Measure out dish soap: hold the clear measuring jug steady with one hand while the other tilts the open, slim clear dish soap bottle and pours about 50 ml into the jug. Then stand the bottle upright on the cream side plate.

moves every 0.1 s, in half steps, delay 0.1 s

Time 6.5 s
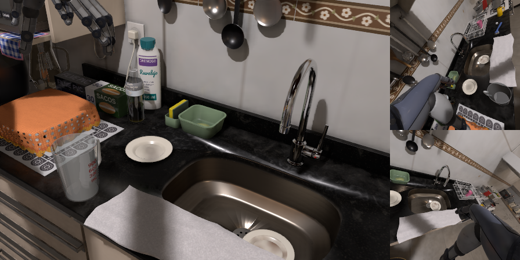C531 R454541380500600500598500521096t515488623i521606624m504606625r487607622l472604602e439510296 L412552461500600500402500478096t515512623i521394624m504394625r487393622l472396602e334559477

hold
Rt500499499i500502499
Rt500492497i500509496m500505498r500503499
Rt499485492i500517490m500514492r500509495l499505497
Rt501480487i500522485m500516489r500515490l499511492
Rt501484487i500517487m500515488r500516488l498517485
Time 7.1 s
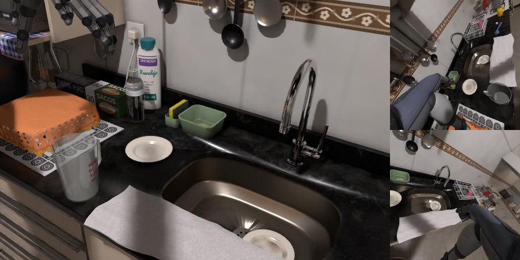C531 R454541381500600500598500521096t515477618i521616620m504616620r487613618l471607600e439510296 L412552461500600500402500478096t515512623i521394624m504394625r487393622l472396602e334559477

Rt500491492i500509491m500509492l499513488
Ri500504495m500507494r500508493
Rt500498498r500506495l499504495
Rt500501500i500499500m500501499r500503498l500502497 Lm500501500r500501500
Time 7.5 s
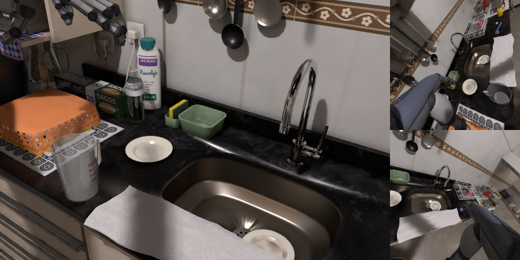C531 R454541380500600500598500521096t515464608i521629608m504628610r487627608l470622587e439510296 L412552461500600500402500478096t515512623i521394624m504394625r487393622l472396602e334559477

R500512504504498502500t500500499i500499500m500501500r500501499l500502497 L509508511500494496500
R502530511511496507500t500501501i500499501m500500501r500500501l500502498 L521522527497484490500t500499500i500501500
R506546518518494510500 L533534541496476486500t500497501i500502501r500501500l500501501
R507556524523492512500m500498501r500499501l500501499 L542540552495472484500t500491502i500505501m500503500
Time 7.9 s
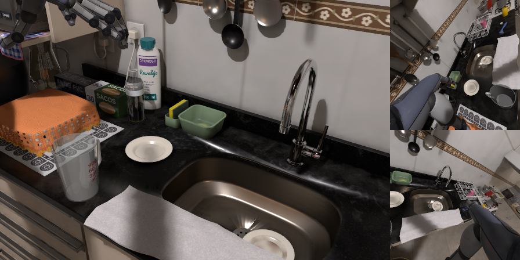C531 R453546382496600506597502524096t515465607i521629608m504630609r487630605l470623586e443513294 L415555465505600498405504470096t515511623i521395624m504395625r487394622l472396602e335565479

R507562524524490514500i500499501 L543542554497470483500t500493502i500504501
R504564523524490514500t500501501m500498501r500498501 L543542554496468481500t500498501i500501501r500501500
R504564523526490513500t500503502i500498501e540538477 L542542552496468481500t500503499i500498500r500502500l500501501
R505564525526492513500t500501501i500499501l500499501 L541544555496468481500i500499500m500501500r500503500l500502501
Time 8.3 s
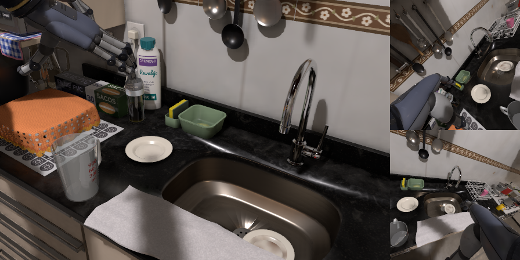C531 R454559389486596523595506531096t515465608i521628609m504628610r487629607l470623586e453521289 L425565477519598497415514449093t515506625i521398625m504397625r488396622l472397603e330568477

R505566525525492515500t500502501i500499501r500499501 L542544556495468480500r500502500
R508566525525490515500t500504503i500497502m500499501r500498502l500499501 L540546556495468480500
R507566524526490513500t500501500i500499500 L536546553495468480500t500498501m500501500r500501500
R502566524526490513500t500504502i500498501l501499501 L529544550495468480500t500493502i500503501m500502500r500502500l500499499
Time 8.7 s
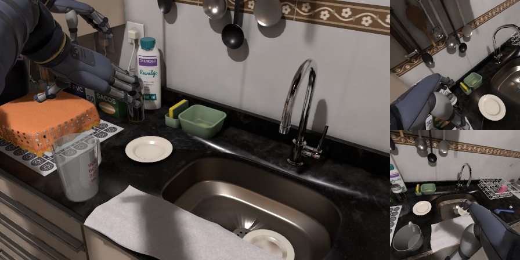C531 R455574395474588539591510540096t515469611i521625611m504627611r487627608l470622587e462533286 L434575489533595499432523430095t515508624i521398625m504398625r488398622l472401605e328568475

R500564523524492514500t500499500i500501500 L518544547493468481500t500499500i500499500m500501500
R498566524525492515500t500504503i500498502m500499501r500499501l501499502e533560492 L511546547491470480500t500494501i500503501m500502500
R495566524527490514500t500499499i500501499m500500501 L504546546489470481500t500503499i500501500r500501500l499498499
R493566523526490513500t500503502i500498501m500498501r500498501l500499502 L499544542489470481500t500497500m500502500r500501500
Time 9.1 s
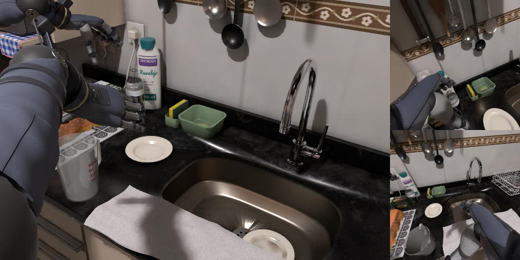C531 R455588401461576553587511548096t515471612i521624612m504626612r487626609l471621588e470547284 L439584500546589502454526415087t515502625i521400626m504400625r488400622l473403606e326568474

R492566521524492514500t500499500i500499501m500498502 L495544540489470481500t500492501i500502500m500503500r500501500
R490568522524492514500t500501501m500498500r500498501 L494546541488470479500t500501499i500497498m500501500r500501500l499498499
R487568521526490513500t500506503i500496502m500497501r500499501 L494546541488470479500i500496498r500501500
R485568522527490514500t500499500i500499500m500499500r500499502l501499501 L494546541489470481500t500505499i500495498m500501500r500502500l500499499
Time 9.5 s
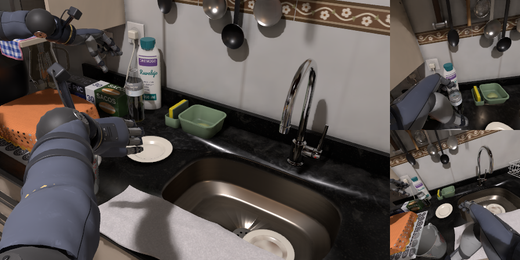C531 R452602406450561562582509556096t515472613i521623612m504624613r487624610l471620589e476567285 L438594509558581506478523405081t515500625i521406627m504402625r488401622l472404606e325569474

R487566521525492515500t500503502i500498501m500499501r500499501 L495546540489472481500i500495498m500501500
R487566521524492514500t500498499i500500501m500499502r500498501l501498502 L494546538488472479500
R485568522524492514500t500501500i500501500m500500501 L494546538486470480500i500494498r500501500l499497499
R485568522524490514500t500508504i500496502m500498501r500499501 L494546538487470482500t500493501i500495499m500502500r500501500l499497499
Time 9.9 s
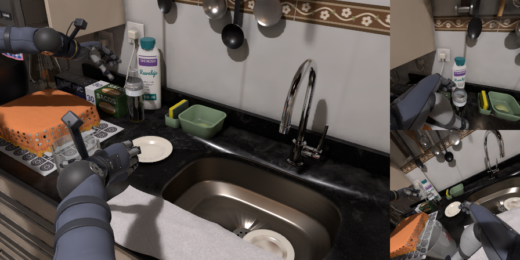C531 R448616412440542568577506564096t515473614i521621614m504622615r487622612l471618591e476594285 L438604518568573513503515401085t515503625i520405627m504403625r488403621l473406607e326572475

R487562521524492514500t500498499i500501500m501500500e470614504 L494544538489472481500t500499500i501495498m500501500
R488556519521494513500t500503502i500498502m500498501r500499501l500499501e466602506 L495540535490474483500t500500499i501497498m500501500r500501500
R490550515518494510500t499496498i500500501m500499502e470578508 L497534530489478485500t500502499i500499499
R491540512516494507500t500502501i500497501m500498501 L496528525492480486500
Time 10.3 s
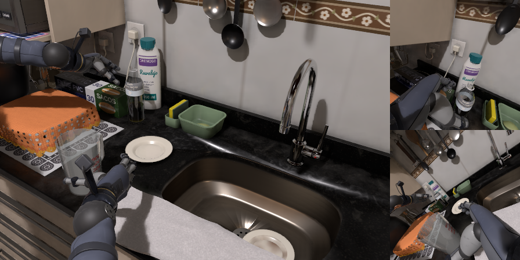C531 R445629416432524569572502569096t515476616i521620615m504621615r488621613l472617592e470615287 L437613527573565521524505403082t515501624i521404627m504404625r488404621l472403606e330575477

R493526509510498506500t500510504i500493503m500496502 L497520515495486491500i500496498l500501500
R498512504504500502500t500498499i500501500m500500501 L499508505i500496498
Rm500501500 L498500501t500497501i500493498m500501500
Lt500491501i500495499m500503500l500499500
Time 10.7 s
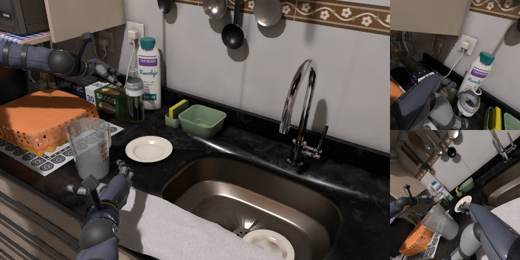C531 R444633418430518569570500571096t515478617i521618616m504619617r488621613l472617592e468619288 L437617530575561525532500405082t515502624i521405627m504404625r488404621l472404606e331575478

Lt500501500i501496498m500501500
R499500519 L506506503501500497500m500499500
R500502551499500498500 L515516510502500492500t500504499i500502499m500499500r500501500l500501501
R500504579498502497500 L525524515503502489500i500504500
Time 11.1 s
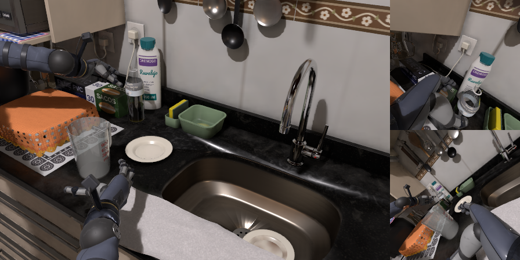C531 R444633419430518569571500571096t515474615i521620616m504620617r488621613l472617592e468619290 L437617530575561525532500405082t515500625i521401626m504406625r488404621l472403606e331575478

R497506594496502498500t500501500i500499500 L531528517504502491500t500497500i500501500m500502500r500503500l500502501
R485510592 L530526515503500494500t500491501i500503501m500504500
R468512584499502498500i500499501m500499501r500499501 L529520511t500497500i500501500m500501500r500503500l500502501
R457514569499502498500t500503503i500496503m500496503r500496503l500497503 L526516505t500494500i500504500m500501500
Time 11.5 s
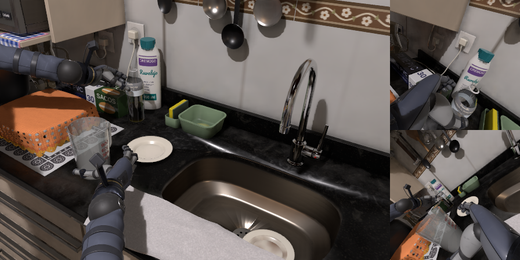C531 R443635438431520569571500571096t515475615i521619616m504620617r488621613l472617592e467620309 L443622534579555526531500405077t515498625i521404626m504407625r488406621l472405607e337577481

R455514554t500503502i500499500m500499500r500494504l500495504 L522514506t500502499i500501499m500502500r500502500l500502501
R461512541t500501501i500496502m500496502r500496503l500497503 L517512506t500496500i500503500m500505500r500505500l500504502
R470510532t500503501i500496503m500495503r500495503l500495504 L516510504t500496500i500504500m500505500r500505500l500504501
R481506518i500497502m500496503r500495503l500495504 L510508501i500505500m500505500r500505500l500505501
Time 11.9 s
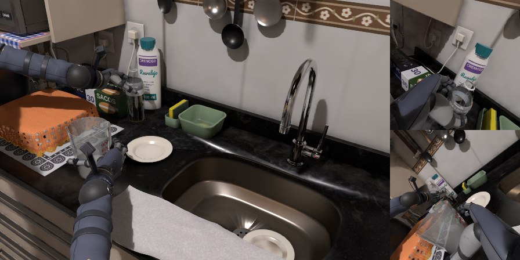C531 R433638452431521569571500570096t515477617i521616618m504616619r488615617l472613596e458628323 L449626535579555526531500405069t515494624i521408625m504411625r488411621l472409609e344579484

Rt500503502i500496503m500496503r500494503 Lt500501500i500504500m500505500r500505500l500506500
Rt500502502i500495503m500496503r500495503l500494504 Li500505500m500505500r500505500l500506500
Rt500503502m500495503r500495502l500493504 L498498501i500505500m500505500r500505500l500505500
R500500500t500503502i500494503m500495503r500495501 Li500505500m500505500r500505500l500505500
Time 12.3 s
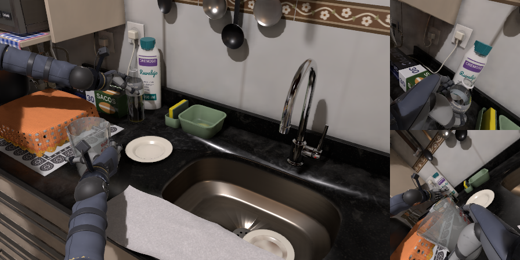C531 R431638453431521570571500570096t515481619i521611622m504611623r488608621l472606602e457629324 L450627535579555526531500405062t515493624i521414625m504417625r488417621l472417609e344579484

Rt500505503i500494503m500495502r500495500l500498501 Li500505500m500505500r500505500l500505500
Rt500505503m500495501r500495500l500501500 Li500505500m500499500r500505500l500505500
Rt500507503i500501500m500495500r500495500 Li500505500r500505500l500505500
Rt500506502m500496500r500494500 Lt500497500i500501500m500501500r500502500l500501500
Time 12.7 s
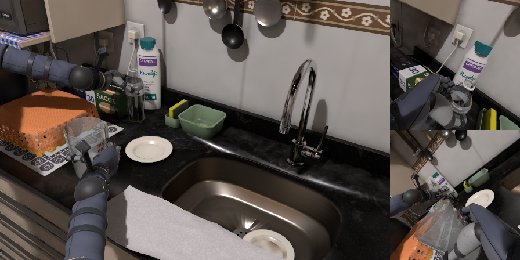C531 R431638454431521570571500570096t515486622i521605624m504604625r488602621l471603603e456629324 L449627536579555526531500405060t515495624i521420626m504419625r488423621l472423609e344579484

Rt500505501m500495500r500494500l501498501 Lt500489500i500503500m500504500
Rt500505501m500495500r500494500l501497502 Lt501483499i500505499m500506499
Rt500503501i500499501m499500500r500501500l500496502 Lt501482499i500508499r500502500
Rt500509502i500495501m500499500 Lt500482499i500510499m500507499
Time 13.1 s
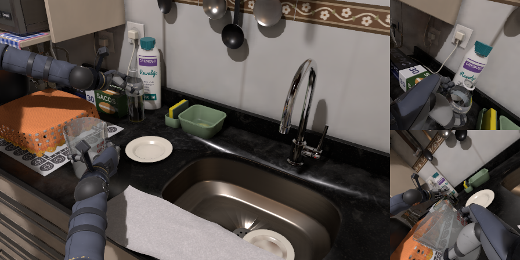C531 R431638454431521570571500570096t515490624i521607624m504600625r488596621l472600604e456629324 L449627536579555526531500405057t516492624i521420625m504420625r488423622l472424609e344579484

Rt500516503i500492502m500498500r500502500 Ll500501500
Rt500518503i500493502m500495500r500499501
Rt500515503i500492503m500493501r500497501l500502499 L501498497
Rt500516502i500490503m500491501r500495501l500501500
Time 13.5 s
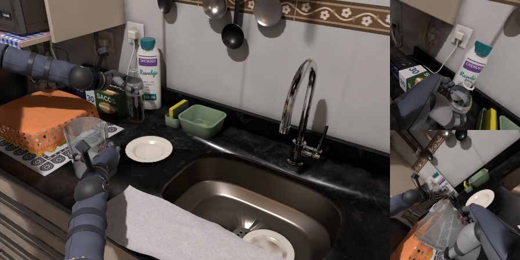C531 R431638454431521570571500570094t515494625i521604624m504602625r488599622l472596606e456629324 L449627536579555526531500405057t515492624i521420625m504421626r488423622l472425609e344579484

Rr500496500 L502498499499500498500
L500498500
hold
L499492498t502478497i499512498m500508498r500504499
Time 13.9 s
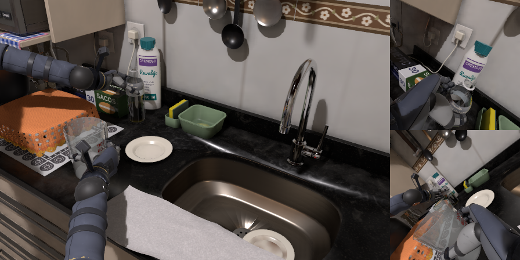C531 R431638454431521570571500570094t515493624i521603625m504600626r488597622l472597606e456629324 L450627536580555526531500405057t515492624i521420626m504421626r488423622l472425609e344579484

L500470493503500501500t503468495i499517497m500510498r500505499
L502448483506502499500t503466494i499518497
L493444460515508498500t502465494i500519497m500511498l501501500
L482452438523514500500
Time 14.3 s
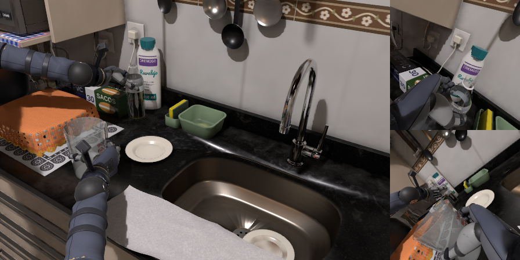C531 R431638454431521570571500570093t515493624i521603625m504600626r488597622l472597606e456629324 L450619533580553527530503405056t515492624i520421625m504421626r487424621l472425609e341578483

L475464426530516499500
L473478423531518498500e457498479
L473484423531520498500e454500476
L473484423531520498500
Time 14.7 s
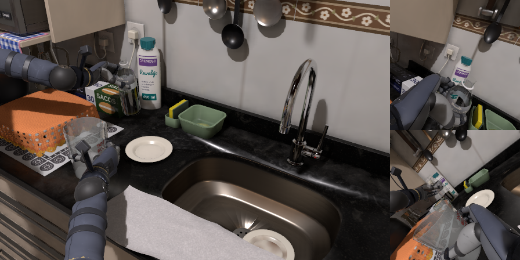C531 R431638454431521570571500570093t515493624i521603625m504600626r488597622l472597606e456629324 L445613517584547528518524405056t515492624i521421626m503421626r487424621l473425609e331577478

L475488426532520500500
L479492436532520502500
L482498450530520508500
L486504460529520513500
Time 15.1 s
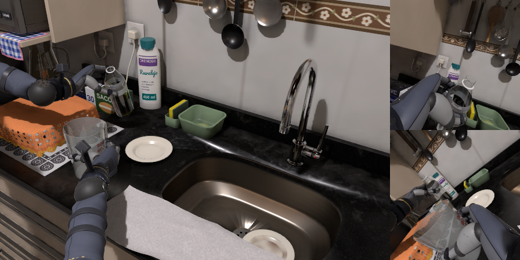C531 R431638454431521570571500570093t515493624i521603625m504600626r488597622l472597606e456629324 L439610502587542526504546412056t516492624i521421626m503421626r487424621l473425609e324575474

L489506465529522513500
L490508467529522513500
L488506468529520513500
L488506468527520514500
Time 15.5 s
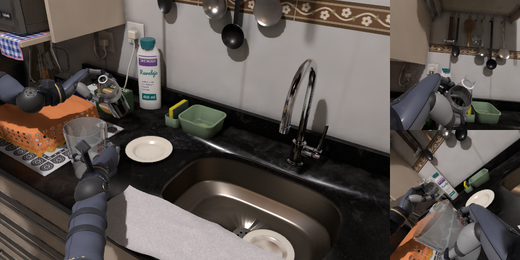C531 R431638454431521570571500570093t515493624i521603625m504600626r488597622l472597606e456629324 L437612494586546522485564425056t516492625i521421626m503421626r487424621l473425609e320572470

Rt499517502i499492502m501494500r500496500 L488506468527520514500t500465493m501511497r501504499
L489506465529520513500
L489508465529520513500
L490506467529520513500
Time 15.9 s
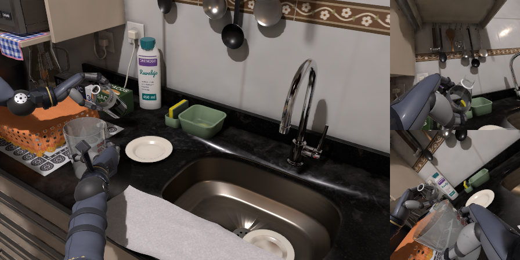C531 R431638454431521570571500570093t515493624i521602625m504600626r488596621l472597606e456629324 L434614487584551519467575443056t516492624i521421626m504421626r488425621l473425609e316570467

L491504468531518510500
Rm500494500r500498501 L493500472532514507500
L494496478534508503500t498465493
L495494484536502498500
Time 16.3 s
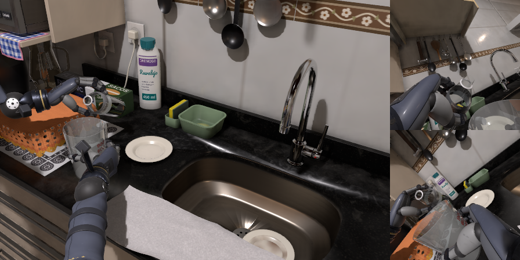C531 R431638454431521570571500570093t515493624i521602625m504600626r488597622l472597606e456629324 L432615480582552521456583466056t516492624i521421626m504421626r488425621l473425609e315568466

L497492488535500493500
L498492489531500493500
L499494491527500495500
L499496494521500497500
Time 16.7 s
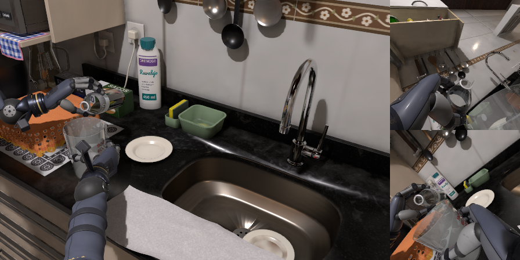C531 R431638454431521570571500570093t514493624i521603625m504600626r488597622l472597606e456629324 L432613478584543533459590488056t516492624i521421626m504421626r488425621l473425609e317570468

hold
L501498497503502498500
Rt501518502i499493502
hold
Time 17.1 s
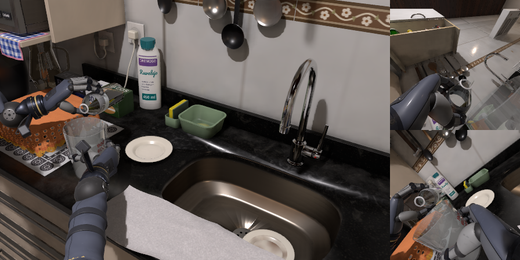C531 R431638454431521570571500570093t514493624i521603625m504600626r488597622l472597606e456629324 L432613478585539535460592495056t516492624i521421626m504421626r488425621l473425609e317570468

L500498500503498501500
L500496500512490500500
L501494497521484497500
L500492496523488496500
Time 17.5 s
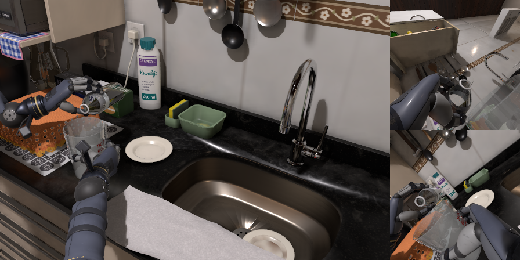C531 R431638454431521570571500570094t515493624i520603625m504600625r488597622l472597606e456629324 L432612478584538539460592497056t516492624i521421626m504421626r488425621l473425609e318571469

L500490496523496496500
L500486496526500496500t502464493i500520496m500512497r500503500l500502500
L500486496523500496500
L498490497512500497500
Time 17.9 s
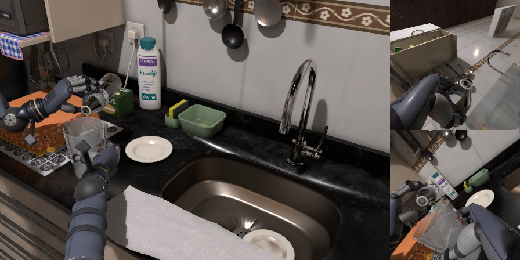C531 R431638454431521570571500570094t515493624i520603625m504600625r488597622l472597606e456629324 L432610478583526550463592513056t517492624i521421625m504422626r488425621l473427609e320572471

L499496498
hold
Lr500504499
hold
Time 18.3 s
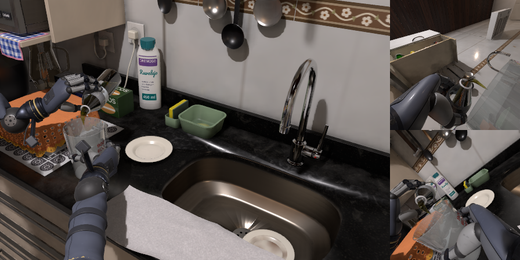C531 R431638454431521570571500570094t515493624i520603625m504600625r488597622l472597606e456629324 L432609477583523551464592516055t517492624i522421625m504422626r488425621l473427609e320572471

hold
hold
hold
hold
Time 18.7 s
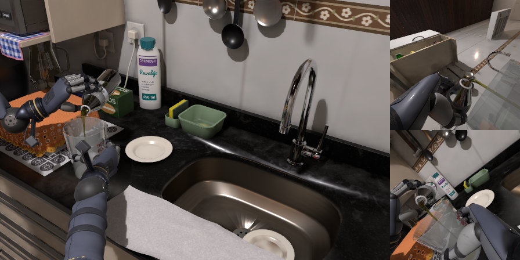C531 R431638454431521570571500570094t515493624i520603625m504600625r488597622l472597606e456629324 L432609477583523551464592516055t518492624i522421625m503422626r488426621l473427609e320572471

hold
hold
hold
hold
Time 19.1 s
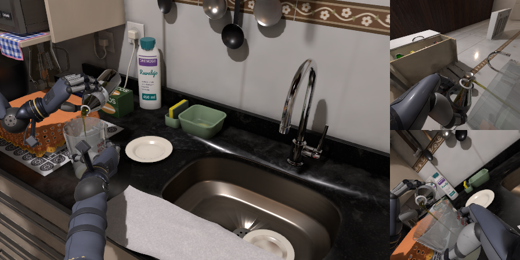C531 R431638454431521570571500570094t515493624i520603625m504600625r488597622l472597606e456629324 L432609477583524551464592516055t518492624i522421625m503422626r488426621l473427609e320572471

hold
hold
hold
hold
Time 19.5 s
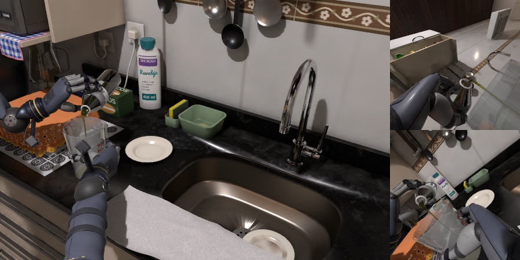C531 R431638454431521570571500570094t515493624i520603625m504600625r488597622l472597606e456629324 L432609477583524551464592516055t518492624i522421625m503422626r488426621l473427609e320572471

hold
hold
hold
hold
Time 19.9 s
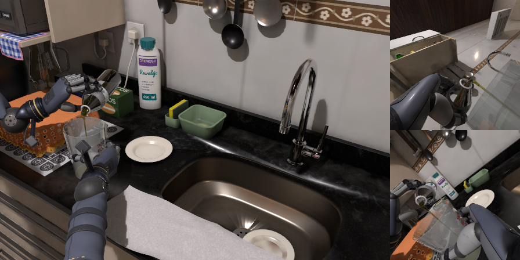C531 R431638454431521570571500570094t515493624i520603625m504600625r488597622l472597606e456629324 L432609477583524551464592516055t518492624i522421625m503422626r488426621l473427609e320572471

hold
hold
hold
hold
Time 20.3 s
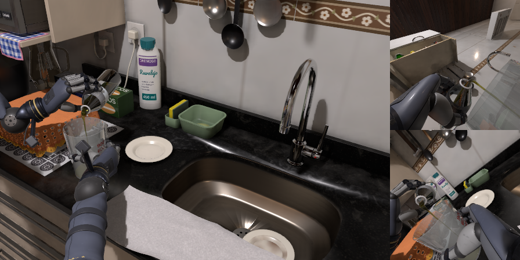C531 R431638454431521570571500570094t515493624i520603625m504600625r488597622l472597606e456629324 L432609477583524551464592516055t518492624i522421625m503422626r488426621l473427609e320572471

hold
hold
hold
hold
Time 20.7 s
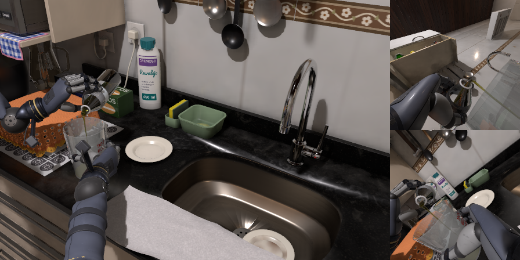C531 R431638454431521570571500570094t515493624i520603625m504600625r488597622l472597606e456629324 L432609477583524551464592516055t518492624i522421625m503422626r488426621l473427609e320572471

hold
hold
hold
hold
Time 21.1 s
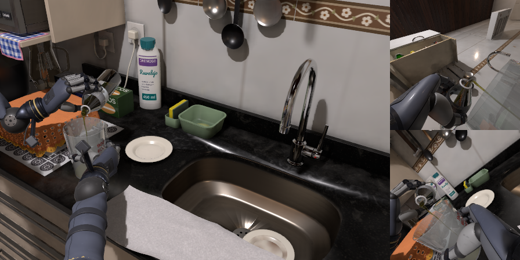C531 R431638454431521570571500570094t515493624i520603625m504600625r488597622l472597606e456629324 L432609477583524551464592516055t518492624i522421625m503422626r488426621l473427609e320572471

hold
hold
hold
hold
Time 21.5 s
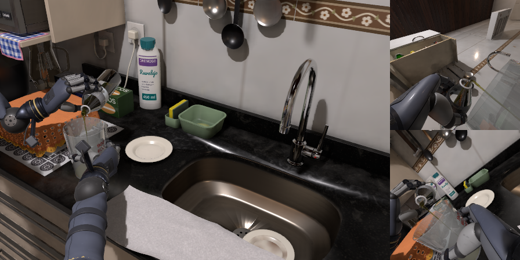C531 R431638454431521570571500570094t515493624i520603625m504600625r488597622l472597606e456629324 L432609477583524551464592516055t518492624i522421625m503422626r488426621l473427609e320572471

hold
hold
hold
hold
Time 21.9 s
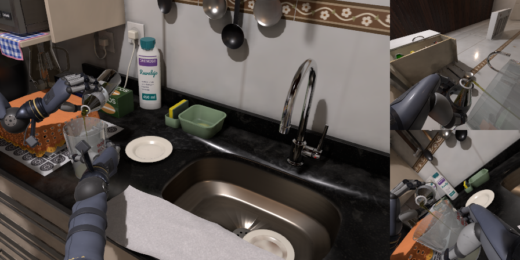C531 R431638454431521570571500570094t515493624i520603625m504600625r488597622l472597606e456629324 L432609477583524551464592516055t518492624i522421625m503422626r488426621l473427609e320572471

hold
hold
Ri500493502m499493501r501498500
hold
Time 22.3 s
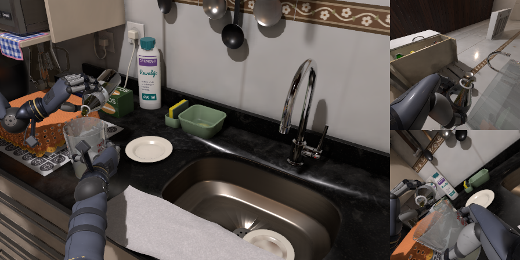C531 R431638454431521570571500570094t515493624i520603625m504600625r488597622l472597606e456629324 L432609477583524551464592516055t518492624i522421625m503422626r488426621l473427609e320572471

hold
hold
L499498498504500500500
L499496498
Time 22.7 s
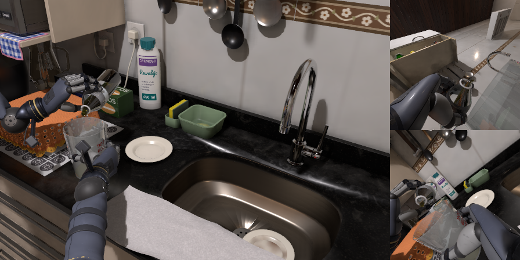C531 R431638454431521570571500570094t515493624i521603625m504600626r488597622l472597606e456629324 L432609477583523551464592516055t518492624i522421625m503422626r488426621l473427609e320572471

hold
L501498497502500499500
hold
L500498500
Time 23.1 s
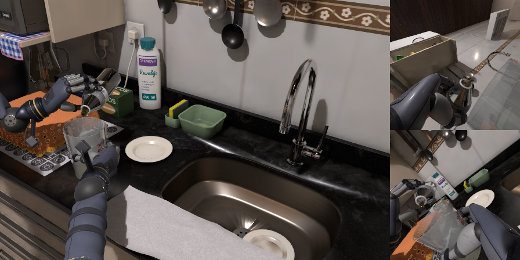C531 R431638454431521570571500570094t515493624i521603625m504600626r488597622l472597606e456629324 L432608477583522551464592518055t518492624i522421625m503422626r488426621l473427609e320573471

hold
L499498498503500501500
L499496498504500500500
hold
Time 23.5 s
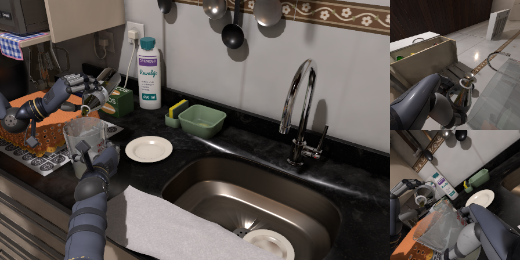C531 R431638454431521570571500570094t515493624i521603625m504600626r488597622l472597606e456629324 L432608477583522552464592519055t518492624i522421625m503422626r488426621l473427609e320572471

hold
hold
L499498498503500498500
L501496497504500500500
